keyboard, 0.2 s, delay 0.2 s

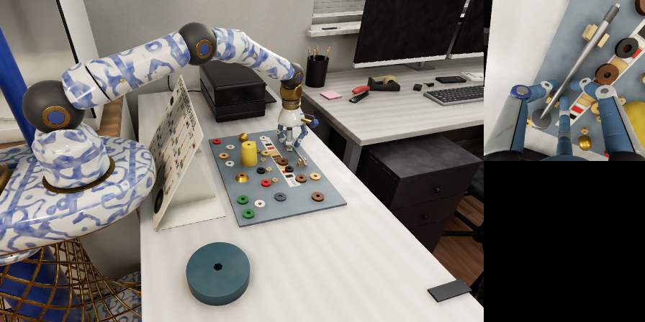R 166 567 905, 8 100 2, -96 8 -26, 24, tips 0 -20 147, 17 10 147, -17 10 147. Base. Camera 607, -1 57 82, 100 1 0

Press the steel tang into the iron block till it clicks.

> x7 thumb 0 5 0 index -4 -2 0 middle 3 -2 0
